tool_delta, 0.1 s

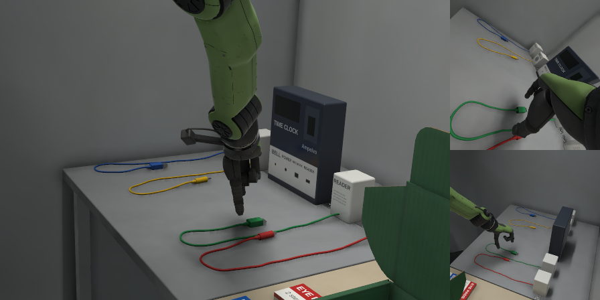R 47 416 1084, 14 99 5, 8 -6 100, 44, tips 15 5 125, 15 85 125, 6 43 74, -10 40 66. Base. Camera 484, 1 29 96, 100 -4 0

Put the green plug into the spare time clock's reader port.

R497501505496492488485t500511500i500488500m500500500r500500500 B500500500
